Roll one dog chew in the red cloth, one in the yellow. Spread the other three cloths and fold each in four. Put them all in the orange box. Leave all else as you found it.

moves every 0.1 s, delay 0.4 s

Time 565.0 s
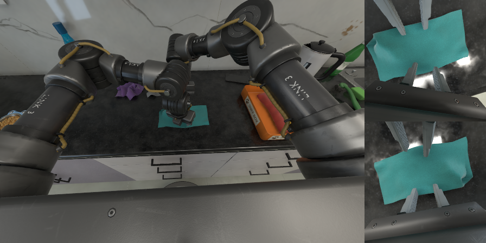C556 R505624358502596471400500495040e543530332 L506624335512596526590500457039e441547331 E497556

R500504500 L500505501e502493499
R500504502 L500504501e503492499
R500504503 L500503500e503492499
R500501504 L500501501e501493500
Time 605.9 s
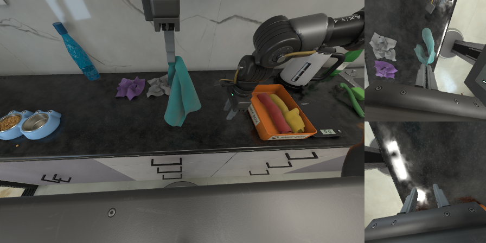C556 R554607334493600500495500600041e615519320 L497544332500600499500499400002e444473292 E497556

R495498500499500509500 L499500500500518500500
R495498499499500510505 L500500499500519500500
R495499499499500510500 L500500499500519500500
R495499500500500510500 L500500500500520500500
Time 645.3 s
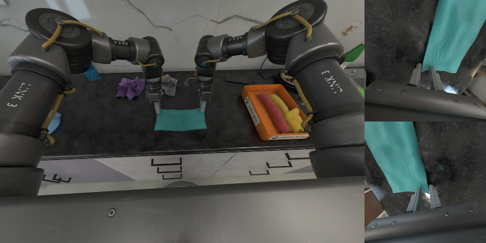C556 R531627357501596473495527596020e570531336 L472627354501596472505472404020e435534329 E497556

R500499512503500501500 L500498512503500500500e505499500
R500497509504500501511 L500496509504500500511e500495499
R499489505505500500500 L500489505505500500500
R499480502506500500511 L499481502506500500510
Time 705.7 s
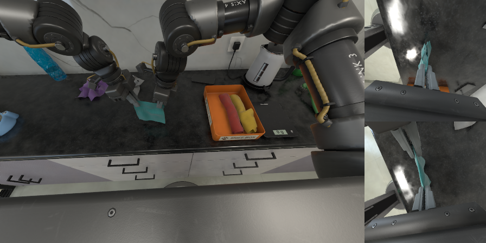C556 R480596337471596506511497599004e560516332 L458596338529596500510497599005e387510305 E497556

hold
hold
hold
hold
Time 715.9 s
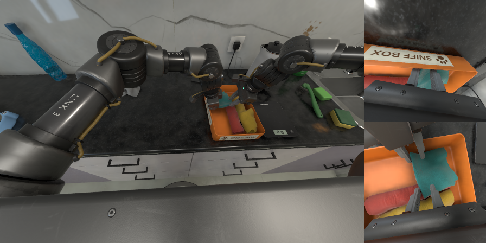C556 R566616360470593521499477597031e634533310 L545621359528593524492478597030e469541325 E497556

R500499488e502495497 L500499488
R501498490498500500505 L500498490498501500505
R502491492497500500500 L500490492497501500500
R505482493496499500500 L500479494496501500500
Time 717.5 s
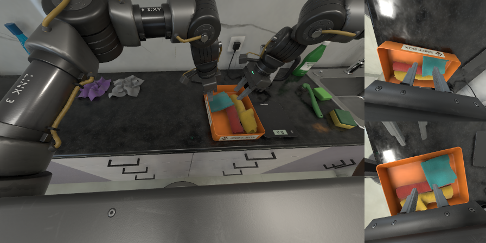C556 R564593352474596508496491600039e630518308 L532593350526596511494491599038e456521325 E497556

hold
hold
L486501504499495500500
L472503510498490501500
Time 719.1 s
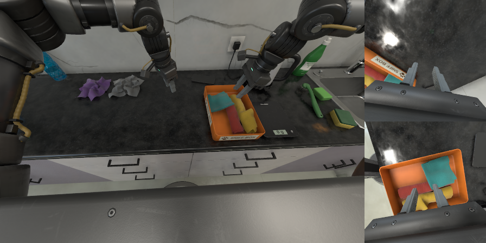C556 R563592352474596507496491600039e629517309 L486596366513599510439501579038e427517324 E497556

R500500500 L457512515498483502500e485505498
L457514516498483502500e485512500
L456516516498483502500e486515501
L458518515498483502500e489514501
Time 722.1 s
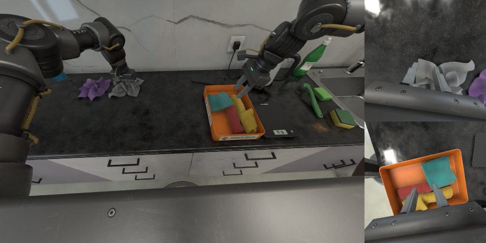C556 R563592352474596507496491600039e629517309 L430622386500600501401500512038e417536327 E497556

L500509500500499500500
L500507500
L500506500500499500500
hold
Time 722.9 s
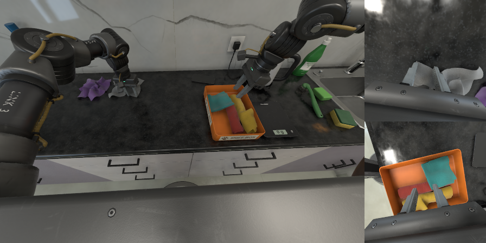C556 R563592352474596507496491600039e629517309 L430629386500600499400500508038e419542328 E497556

L500504500
L500505500
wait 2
L500505500499500500496
hold
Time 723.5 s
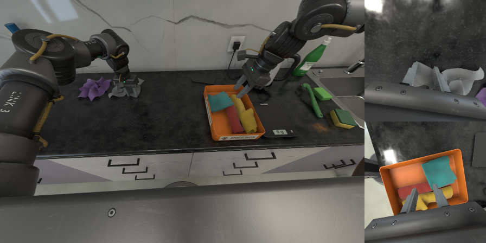C556 R563592352474596507496491600039e629517309 L430629387500600500400500508038e419542329 E497556

L500505500500500500496
hold
L499505500500500500495
hold
hold
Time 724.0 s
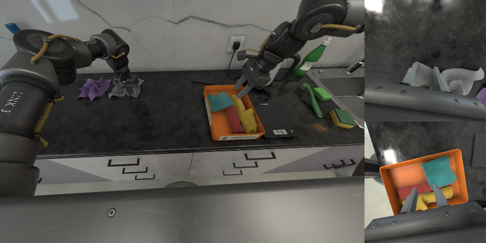C556 R563592352474596507496491600039e629517309 L430629387500600500400500508035e419542329 E497556

hold
L500505500499500500495
hold
L500505500499500500495
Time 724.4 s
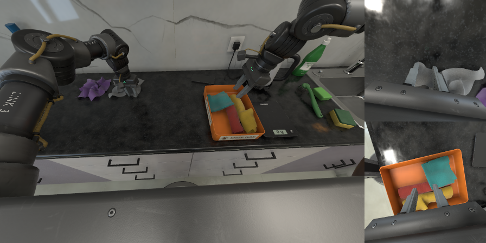C556 R563592352474596507496491600039e629517309 L430629387500600500400500508030e419542328 E497556

hold
L499505499500500500496
hold
L499505499499500500495
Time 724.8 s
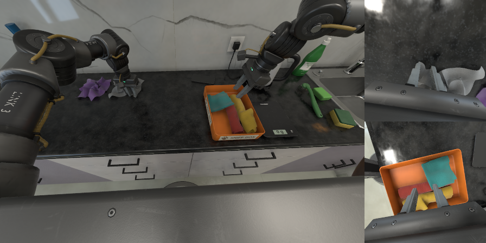C556 R563592352474596507496491600039e629517309 L430629387500600500400500508020e419542329 E497556

hold
L500505500499500501494
L500505500500500500494
hold
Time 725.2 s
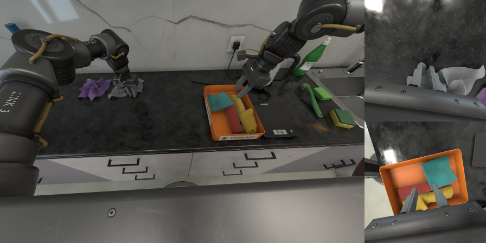C556 R563592352474596507496491600039e629517309 L430629387500600500400500508012e419542328 E497556

L499505499
hold
hold
hold
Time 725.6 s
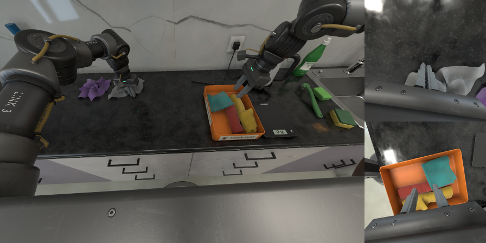C556 R563592352474596507496491600039e629517309 L430629387500600500400500508003e419542329 E497556

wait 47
R495500501500498499500 L501503494499501501500
R491500501500496498500 L503502489499502501500
R487500501500495497500 L506500485499503500495
R486500501500494496500 L506498483
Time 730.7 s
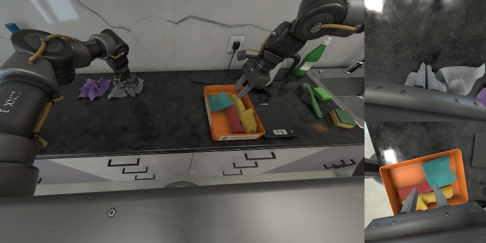C556 R563592352474596507496491600039e629517309 L430629387500600500400500508003e418542328 E497556

R485500501501493496500 L508496481499503500500
R485501501501493496500 L508495481499503500500
R484501501500493497500 L509495480500504500500
R483500501500492497500 L509497478500503500500
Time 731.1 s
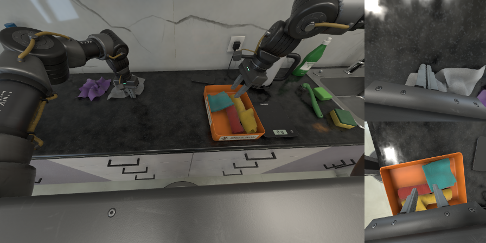C556 R559592352477597506490492599039e624515312 L432629382500600500401500511001e414540327 E497556

R480500502500491496500 L511499476500504500500
R478501502501490496500 L513500475499504499500
R476502503500489496500 L515500473499505499500
R475503504500488497500e469493512 L516500471499506500500
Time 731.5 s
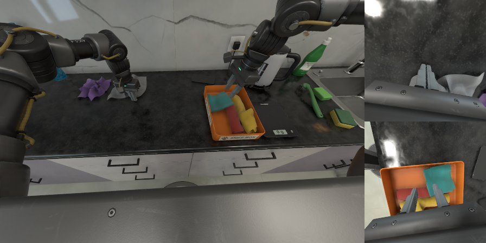C556 R553592353481598504480492598039e617513316 L435627374499600500401499515001e407537324 E497556

R473504505500487497500 L518500469500507500500e495494497
R472504505501486497500 L519500469500506500500e497488497
R472504506500486496500 L519499467500506500500e500488498
R472504506500486497500 L520500467499506500500e500493499
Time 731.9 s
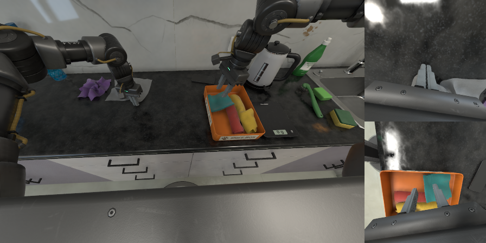C556 R544593354486599502465493593039e606511322 L441627364499600499402500522001e403536322 E497556

R473505506500487497500 L519500468499506500500
R474506506501487497500 L519500470499506499500
R476506506501488497500 L518499470500505499500
R477507506501488498500 L518500469500505500500
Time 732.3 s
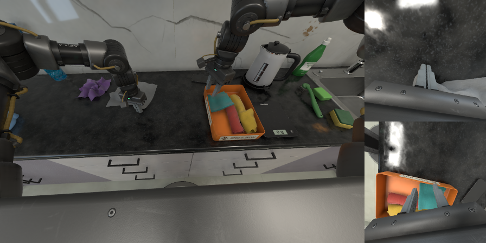C556 R533595356491600500448495585039e591509326 L448627351499600500404499530001e402533322 E497556

R477507507501488498500 L518500469500505500500
R477508508501488498500 L519500469499505500500
R477509508501488498500 L518500469499504500500
R478509507501488498500 L517500470499504500500
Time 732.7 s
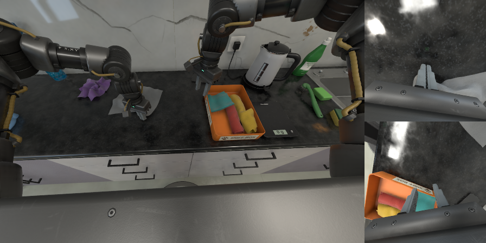C556 R524597359494600499434497575039e579510329 L456627340500600500407500536001e404532322 E497556

R479509507501489498500 L516500472500504500500e515498505
R482508507501490498500 L515500475500503500500e515498505
R485507506501492498500 L513500479500503500500e515497504
R488505504500494499500 L510501483
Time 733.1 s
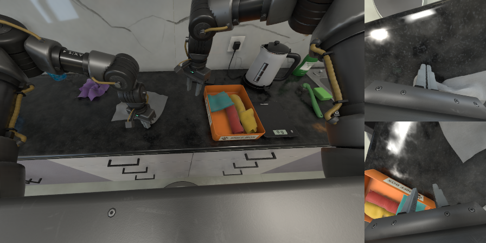C556 R515600362497600499423498563039e567512330 L463627328499600499409500542001e408533324 E497556

R492503502500496500500 L506500489
hold
hold
L500500500500501500500
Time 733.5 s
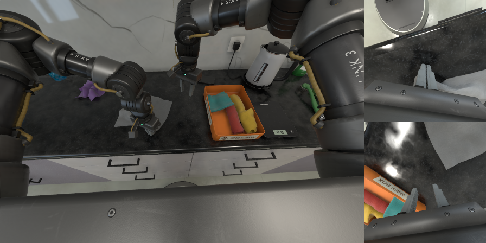C556 R508603364500600500416500554039e557513330 L468627319499600500411500545001e414532326 E497556

hold
L500500500
R501500501500503500500 L504500500500499500500
R504499503500507500500 L510500499500497500500
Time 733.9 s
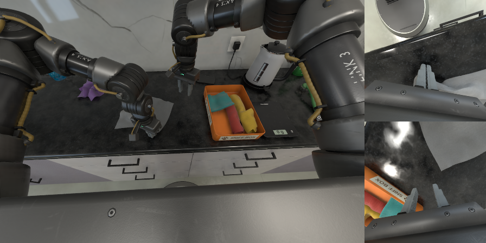C556 R507603364500600500415500552039e557514330 L468627318499600499411500545001e414532326 E497556

R507499504500511500503 L516500498500496500500
R509498505500514499500 L519500497500495500500
R509498505500515499505 L522500496500494499500
R508498506500516500500 L523500496500493499500
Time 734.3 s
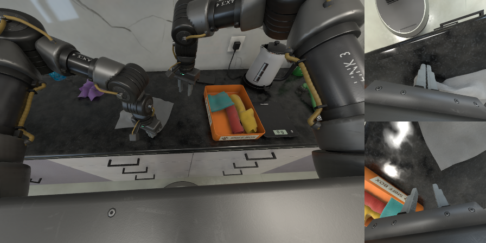C556 R508603365500600500417500556039e557514330 L470627318499600499410500544001e416532326 E497556

R509498505500516500500 L524500497500493499500
R509498505500517500500 L525500497500493500500
R509498504500516500504 L526500497500492500500
R508499503500516500500 L527500497500491500500
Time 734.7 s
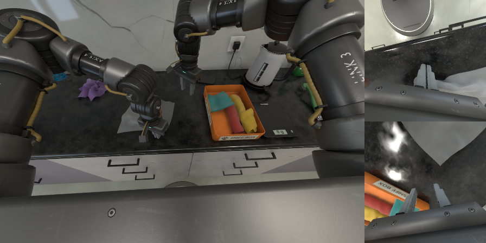C556 R511603367500600500429500571044e559515331 L478627317500600499407500537001e424533328 E497556

R507499503501516500500 L528500497500490500500
R507499502501516500500e506498500 L530500498501489500500
R507499502500516500505e505499500 L531500498501488500500e532496499
R507499502500515500500e504499500 L530500498500488500500e532490497
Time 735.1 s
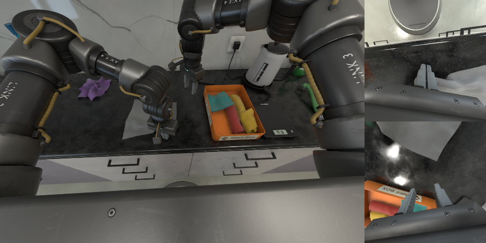C556 R514602368500600500447500585048e562516332 L488627315500600499404500527001e434534329 E497556

R506499501500514500500e504499500 L527500498500489500500e529489496
R505499501500512500500 L522500499500491500500e522496497
R503499500500508500500 L515500499500494500500e515499498
R501500500 L507500499
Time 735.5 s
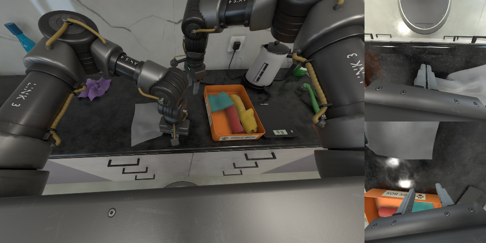C556 R517602369500600500466500594053e564516332 L499627315500600500401500511001e446532329 E497556

R500500500 L502500500
hold
hold
L501500500500498500510
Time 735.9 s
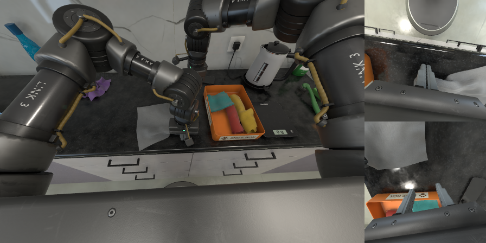C556 R519602370500600500478500597053e565516332 L506628314500600499400500503001e453531328 E497556

L502501500500497500512
L502501499500496500500
L502501499501496500508
L503501499501496499500
R500500500499500500500 L505501500500496499508
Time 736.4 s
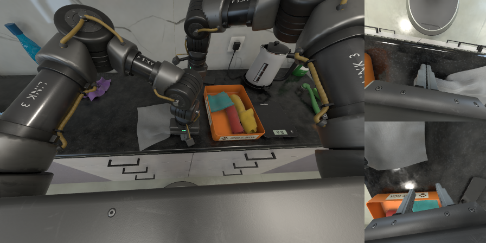C556 R519602370500600500478500597053e565516332 L506628314500600499400500501012e454532328 E497556

L506500499500495500500
L508500499500494500508
L511500498500494500500
L513500498500494500506
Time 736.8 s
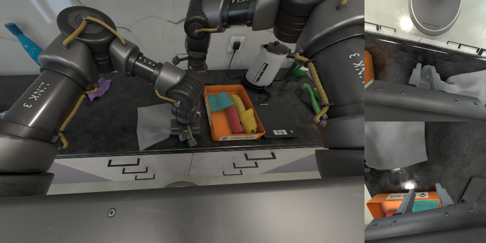C556 R519602370500600500477500597053e565516332 L507628314501600500400501496028e454533328 E497556

L512499498500495500500
L509498499500496500507
L506492500500499500500
L503484501500501500504
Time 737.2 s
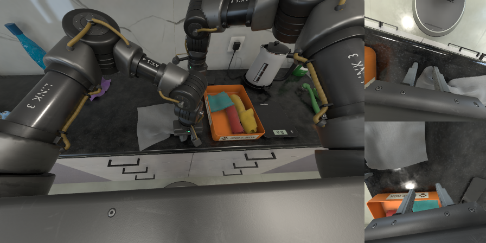C556 R519602370500600499477501597053e565516332 L511628314500600500401500488043e458533327 E497556

L501477501500502500500
L500475502500503500500
L497479502500505500500
R500500499 L493485503500507500500
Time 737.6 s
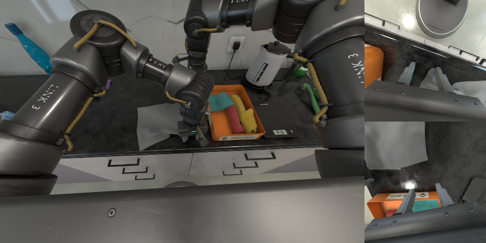C556 R519602370500600499477501597053e565516332 L514626313500600500401500485054e460531326 E497556

R500501498 L485490504500510500500
R499502497 L479491506500513500500
R499503497 L472491507500516500500
R498504496 L468492508500517500500e468488500
